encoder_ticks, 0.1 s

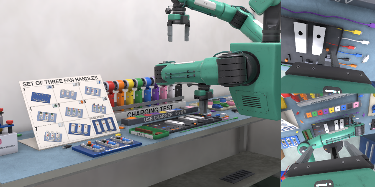R joints 124 10 -88 77 -59 104 -109, 536 34 1236, 0 0 -100, 0 -100 0, 110. L joints 83 -4 -93 80 83 -86 84, 528 -165 841, 1 0 -100, 0 -100 0, 18. Torso joints 565. Base. Camera -766 1495 1255, 73 -67 -15, -68 -73 0
3457,2159,1043,2920,1380,3231,812,110,2995,1999,991,2953,2994,1065,3006,18,565,0,0,2048

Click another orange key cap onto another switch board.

3457,2159,1043,2920,1381,3231,812,110,2993,1999,990,2952,2993,1066,3005,18,565,0,0,2048
